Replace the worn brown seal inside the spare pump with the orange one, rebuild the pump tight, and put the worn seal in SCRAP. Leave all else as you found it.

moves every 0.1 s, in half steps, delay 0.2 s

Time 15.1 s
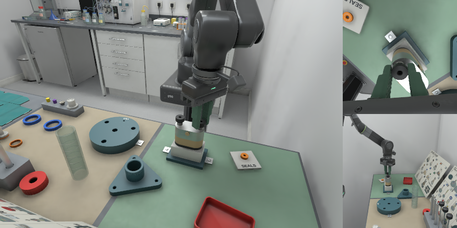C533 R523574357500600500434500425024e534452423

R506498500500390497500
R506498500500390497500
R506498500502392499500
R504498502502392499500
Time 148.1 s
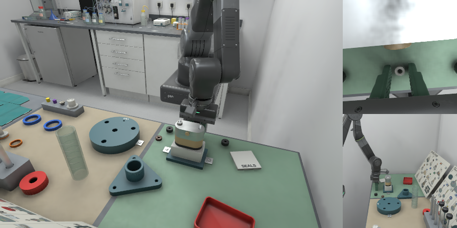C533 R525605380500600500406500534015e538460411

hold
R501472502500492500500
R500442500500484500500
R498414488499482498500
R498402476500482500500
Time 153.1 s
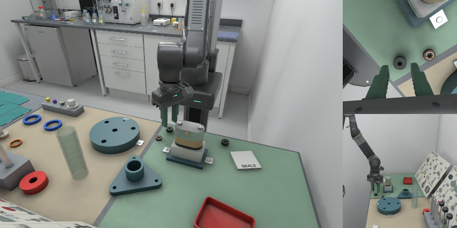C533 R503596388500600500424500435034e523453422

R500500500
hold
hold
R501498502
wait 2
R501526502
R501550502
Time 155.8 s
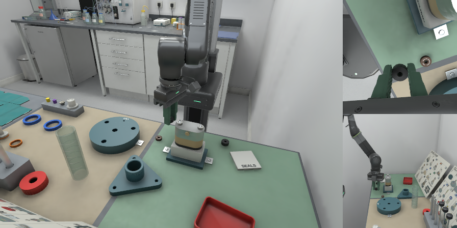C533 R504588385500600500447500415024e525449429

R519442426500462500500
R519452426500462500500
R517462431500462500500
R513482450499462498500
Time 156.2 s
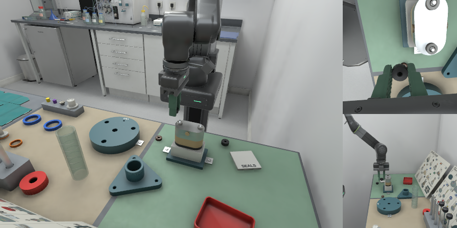C533 R507574371500600500474500404024e527448431

R508502470499464498500
R503508487500478500500
R500502497500492500500
hold
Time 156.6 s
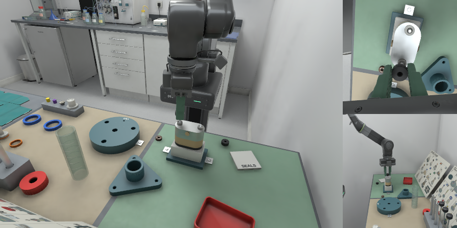C533 R510571361500600500500500400024e528450427

hold
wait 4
R501498504
hold
hold
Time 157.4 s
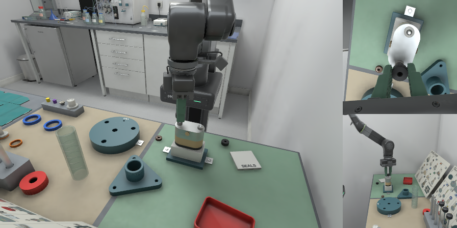C533 R510571361500600500502500400024e528450427

R498500501
R500502503
R503508503
R503510503
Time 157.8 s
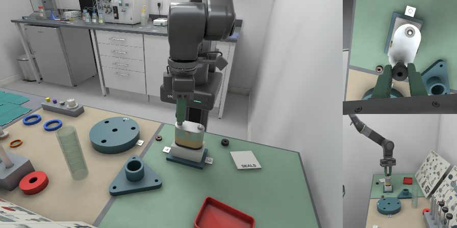C533 R510571361500600500502500400024e528450427

R501510502
R498506501498524501500
R500502503498568501500
R500502503500600500500
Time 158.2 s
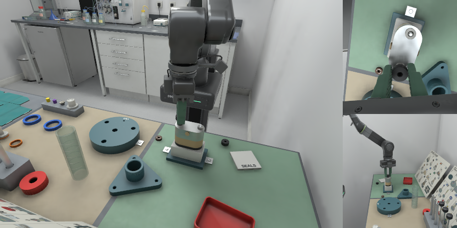C533 R510573361500600500495500400024e528451426

R500502503500610500500
R500502503500612500500
R500502503500612500500
R501502504500612500500
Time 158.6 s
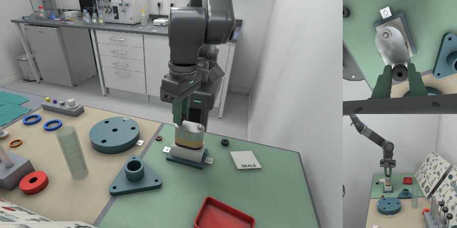C533 R510573361500600500427500432024e528451426

R500502506500612500500
R501502504500614500500
R501502504500614500500
R501502504500612500500
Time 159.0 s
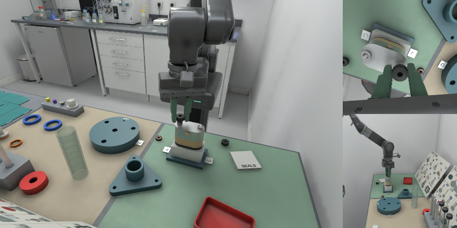C533 R510573361500600500400500508024e528451426

R501502504501612502500
R501502504501612502500
R501502504501612502500
R503502503501612502500
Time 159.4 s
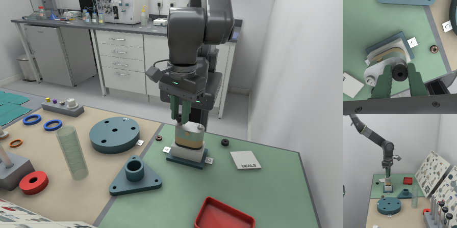C533 R510573361500600500439500579024e528451425

R503500503500612500500
R503500503500612500500
R503498503500612500500
R503498503500612500500
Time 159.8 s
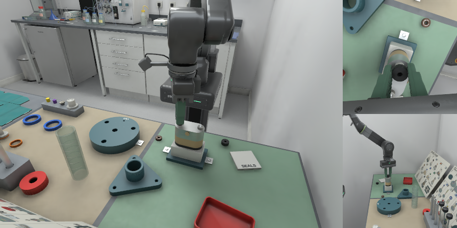C533 R509573361500600500516500599024e528451426

R501496502500612500500
R501496502500612500500
R501494502500612500500
R501494502500588500500
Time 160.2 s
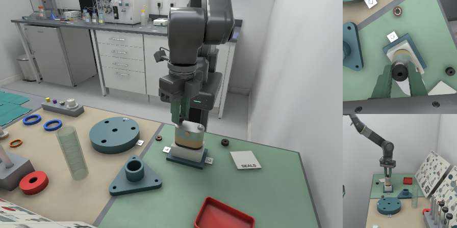C533 R510573361500600500584500555024e528451426

R500494500500542500500
hold
R500494500
R500494500500500500500
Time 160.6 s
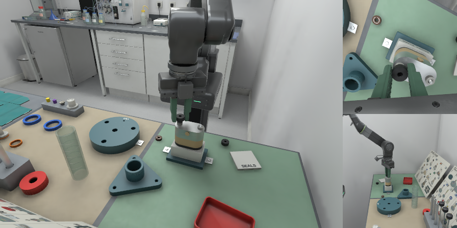C533 R510573361500600500598500518024e528451426

hold
hold
R500494500500500500510
R500494500500500500509
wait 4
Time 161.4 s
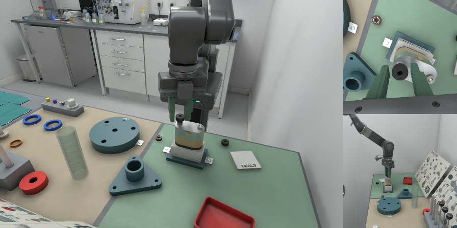C533 R510573361500600500599500517033e528451426

R500500503500476500500
R500500503500434500500
R500500503500404500500
R501498502500396500500
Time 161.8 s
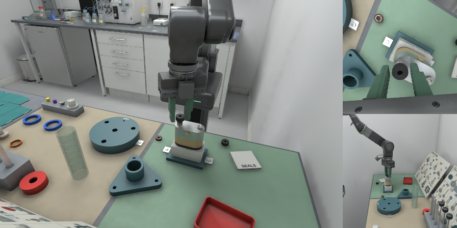C533 R510573361500600501592500539033e528451426

R501498502500396500500
R500498503502396499500
R500500503502396499500
R498500501499396498500
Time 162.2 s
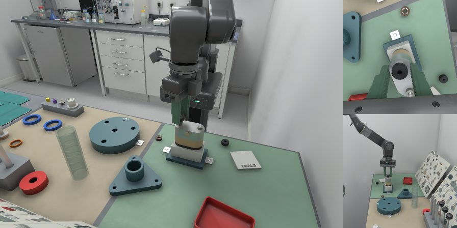C533 R510573361499600500539500592033e528451426

R498500501499394498500
R500498503500394500500
R501498502500396500500
R501498502500396500500
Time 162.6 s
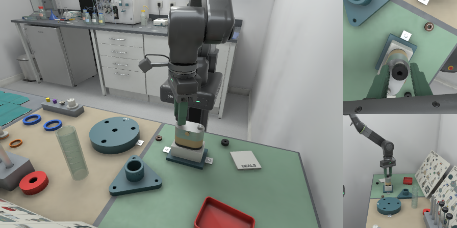C533 R510573361500600500462500592033e528451426

R500500503500396500500
R500500503500394500500
R500500503500394500500
R500500503500396500500
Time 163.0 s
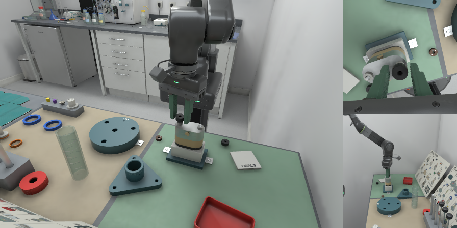C533 R510573361500600500408500539033e528451426

R500498503500396500500
R500498500500396500500
R500498500500396500500
R500500503500394500500
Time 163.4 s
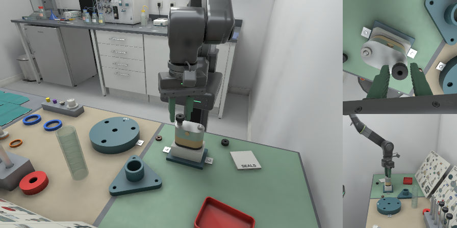C533 R510573361500600500407500463033e528451426

R500500503500394500500
R500500503500396500500
R501498502500396500500
R500498503500396500500
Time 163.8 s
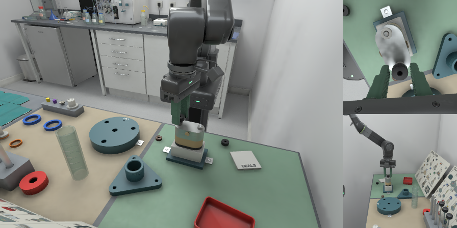C533 R510573361500600500461500408033e528451426

R500498503500396500500
R500500503500396500500
R501500502500394500500
R501500502500394500500
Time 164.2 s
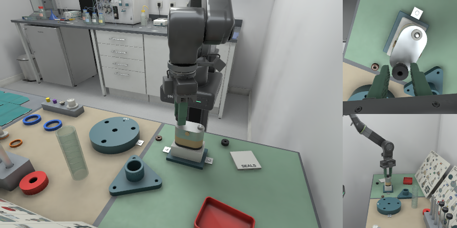C533 R510573361500600500537500407033e528451426

R500498503500396500500
R500498503500396500500
R498498501500418500500
R498500501499460498500
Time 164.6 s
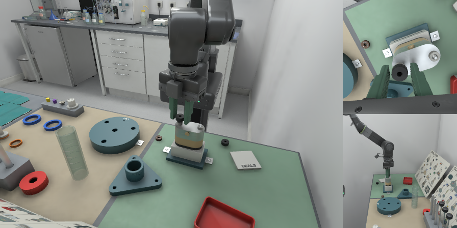C533 R510574361500600500592500460033e528451425

hold
R500498503500500500500
R501498502500500500468
R501498502
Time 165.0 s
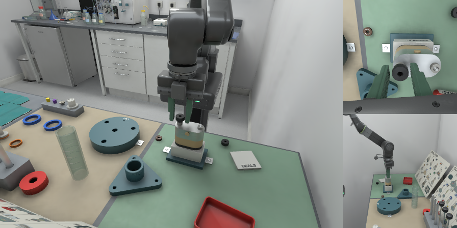C533 R510574361500600500597500477033e528451425

hold
hold
hold
hold
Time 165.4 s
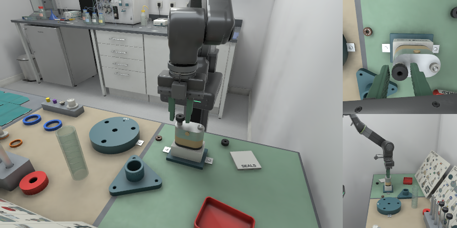C533 R510574361500600500597500477024e528451425

R500498503500526500500
R500498503500570500500
R500498503500600500500
R500498503500610500500
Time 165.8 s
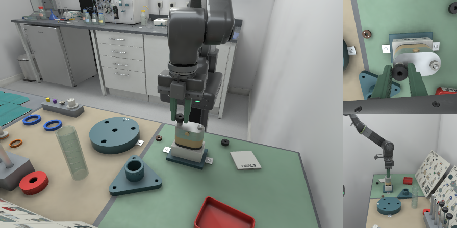C533 R510574361500600500589500455024e528451425

R500498503500612500500
R500500503500612500500
R500498503500612500500
R500498503500612500500
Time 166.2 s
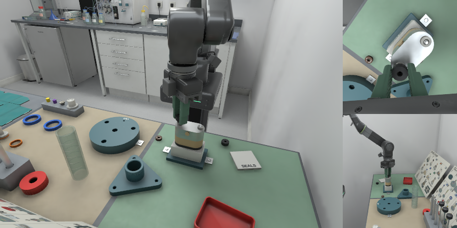C533 R510574361501600500527500404024e528451426

R500498503500612500500
R500498503500614500500
R500498503500614500500
R500500503500612500500
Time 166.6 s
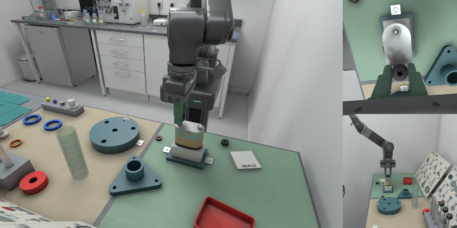C533 R510574361500600499446500416024e528451426

R500498503500612500500
R500498503500612500500
R500498503500612500500
R500498503500612500500
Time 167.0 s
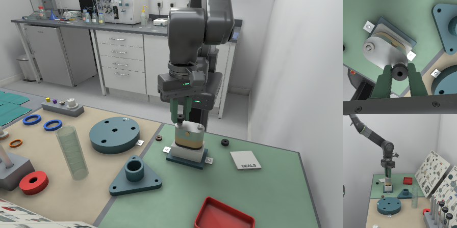C533 R510574361500600499401500484024e528451426

R500498503500612500500
R500500503500612500500
R500498503500612500500
R500498503500612500500
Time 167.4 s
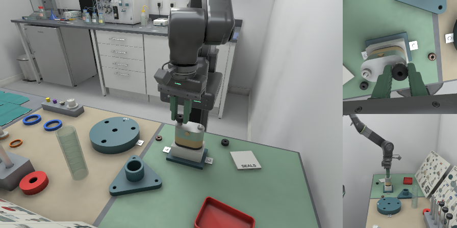C533 R510574361500600499422500562024e528451426

R500498503500612500500
R500498503500612500500
R500498503500614500500
R500500503500614500500
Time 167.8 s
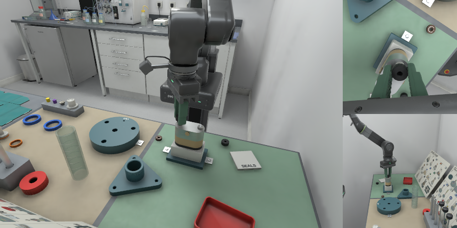C533 R510574361500600500494500600024e528451426

R500498503500612500500
R500498503500612500500
R500498503500612500500
R500498503500612500500
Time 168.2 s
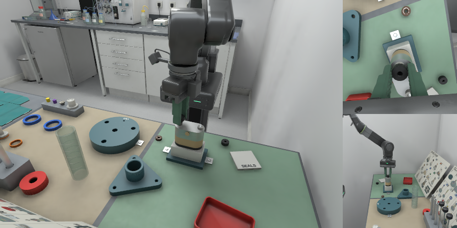C533 R510574361500600500570500571024e528451425

R500498503500588500510
R500498503500544500508
hold
hold
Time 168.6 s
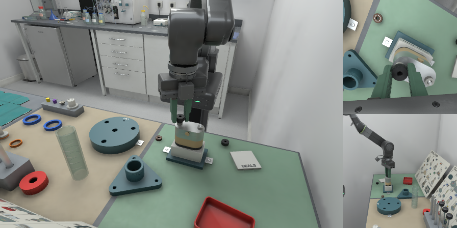C533 R510574361500600500598500518024e528451425

hold
hold
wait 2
R500500503500452500500
R500500503500406500500
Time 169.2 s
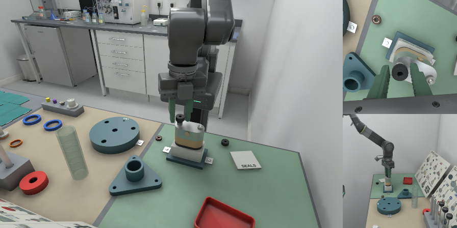C533 R510574361500600500598500518032e528451425

R501498502500390500500
R501498502500388500500
R498498501500388500500
R498500501500388500500
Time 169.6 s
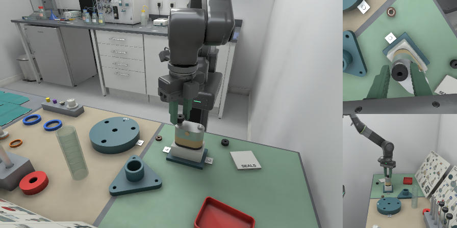C533 R510574361500600500567500574032e528451425

R500500503500388500500
R500498503500388500500
R500498503500388500500
R500498503500388500500
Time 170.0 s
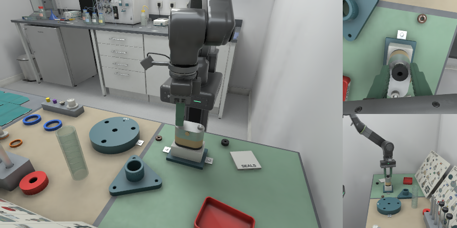C533 R510574361499600500490500599032e528451426

R501498502502388499500
R500498500502388499500
R498500501500388500500
R500500503500388500500
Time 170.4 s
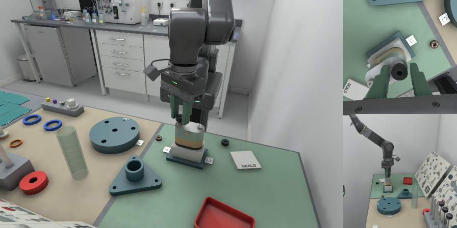C533 R510574361500600500419500559032e528451425

R500498503500388500500
R501498502500388500500
R501498502500388500500
R500500503500388500500
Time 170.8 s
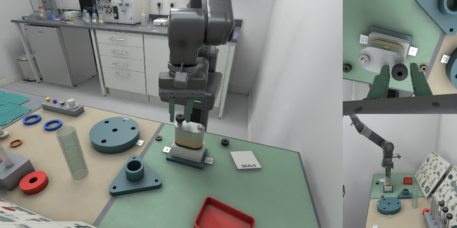C533 R510574361500600500402500480032e528451425

R500500503500388500500
R500498503500388500500
R501498502500388500500
R500498503500388500500
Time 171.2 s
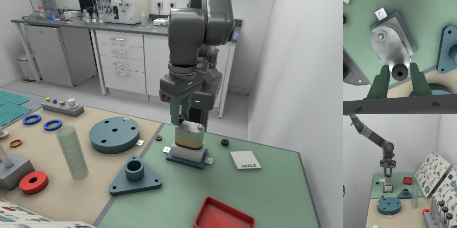C533 R510574361500600500449500414032e528451425

R500498503500388500500
R498498501500388500500
R500500500500388500500
R500500503502388499500
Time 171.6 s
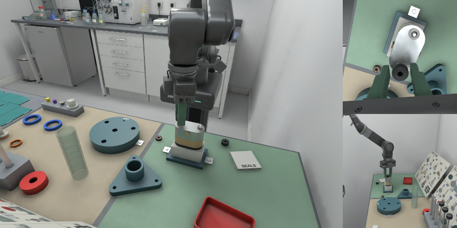C533 R510574361500600500530500405032e528451425

R500498503502386499500
R500498503499394498500
R501498502499434498500
hold
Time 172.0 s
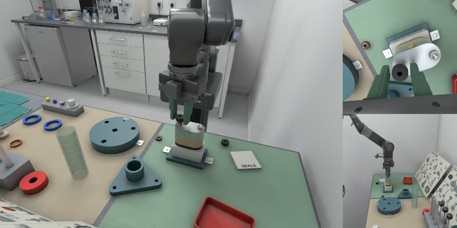C533 R510574361500600501591500459032e528451425

hold
R500500503500500500468
hold
hold
hold
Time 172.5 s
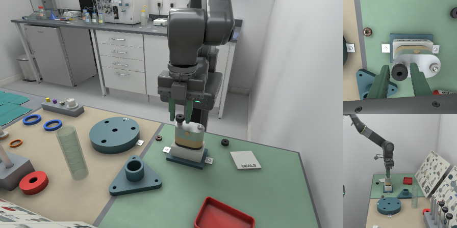C533 R510574361501600501597500477032e528451425

hold
hold
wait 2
R500498503500508500500
R500498503498546501500
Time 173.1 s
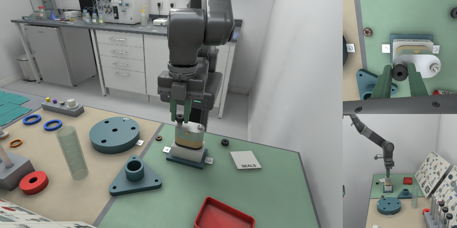C533 R510574361500600501597500477024e528451425

R500498503498588501500
R500498503500608500500
R500498503500612500500
R500498503501612502500
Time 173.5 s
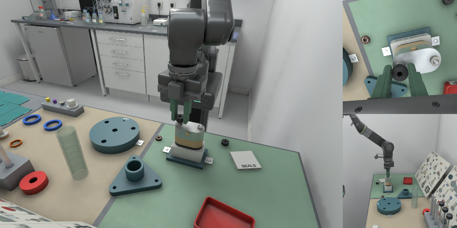C533 R510574361501600500578500438024e528451425

R500498503501612502500
R500498503500612500500
R500498503501612502500
R500498503501612502500
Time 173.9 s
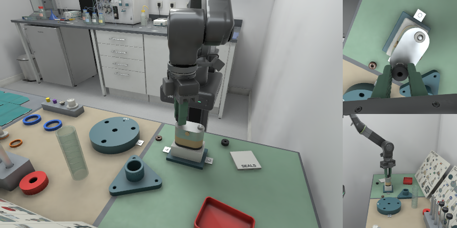C533 R510574361501600500506500400024e528451425

R500498503500612500500
R500498503500614500500
R500498503500614500500
R500498503500612500500
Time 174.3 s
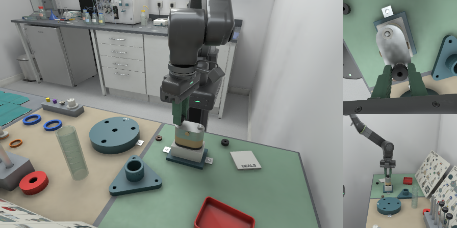C533 R510574361500600500430500429024e528451425

R500498503500612500500
R500498503500612500500
R500498503500612500500
R500498503500612500500
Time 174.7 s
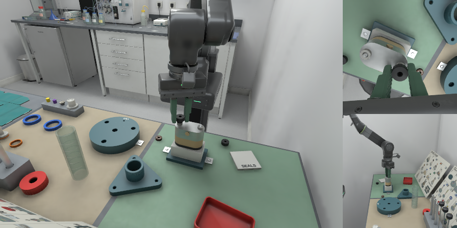C533 R510574361500600500400500505024e528451425

R500498503500612500500
R500498503500612500500
R500498503500612500500
R500498503501612502500
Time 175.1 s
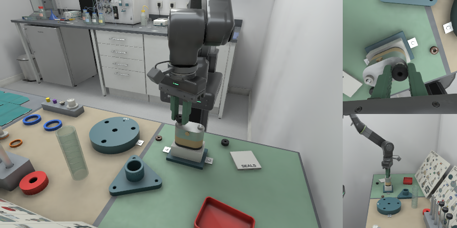C533 R510574361500600500436500577024e528451425

R500498503501612502500
R500498503500612500500
R500498503500614500500
R500498503500614500500
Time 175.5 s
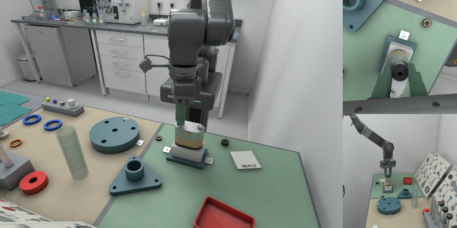C533 R510574361500600500514500599024e528451425

R500498503500612500500
R500498503500612500500
R500498503500604500510
R500498503500566500508
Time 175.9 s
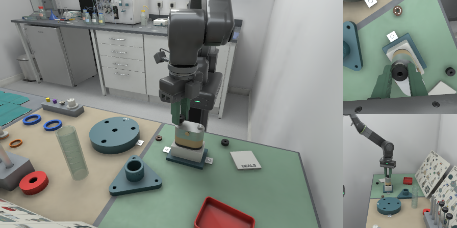C533 R510574361500600500583500555024e528451425

hold
R500498503500504500500
hold
hold
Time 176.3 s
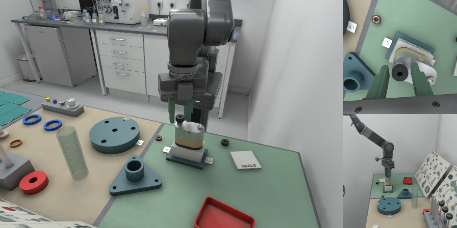C533 R510574361500600500598500518033e528451425

hold
hold
R501498502500454500500
R501498502500406500500
R498498501500388500500
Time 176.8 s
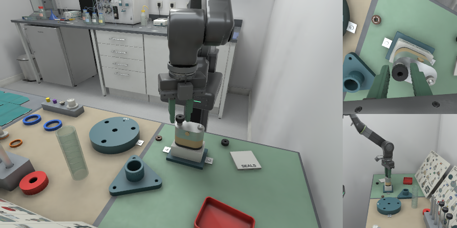C533 R510574361500600500595500531032e528451425

R498500501500388500500
R500500503500388500500
R500498503500388500500
R500498503500388500500
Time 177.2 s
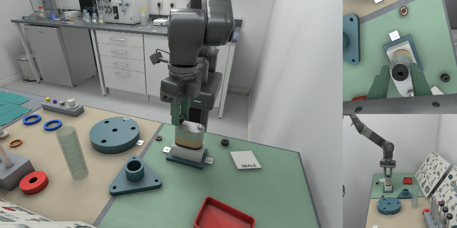C533 R510574361500600500541500591032e528451425

R501498502500388500500
R501498502500388500500
R498498501500388500500
R498500501500388500500
